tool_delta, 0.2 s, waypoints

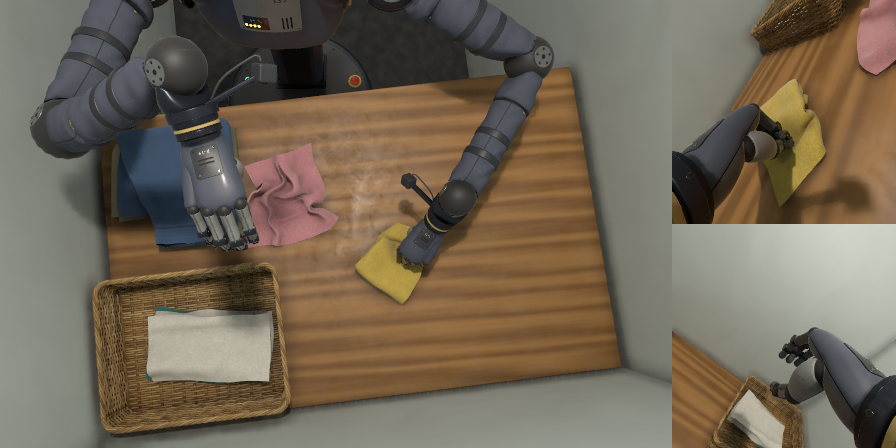R -126 687 69, 14 87 -48, 24 -50 -83, 40, tips 15 19 124, 21 74 126, 4 74 126, -12 75 122, -27 76 109. L 166 1152 55, -5 100 -7, 56 8 82, 0, tips 13 -52 122, 22 -49 125, 3 -50 125, -13 -47 122, -27 -49 109. Base. Camera 1169, 0 100 10, 100 0 0

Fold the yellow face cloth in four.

R500500500500500500501t500499500i500500500m500500500l501500500 L500499492498500500500t509462474i497523487m502513493r500500500l500500500 B500500500
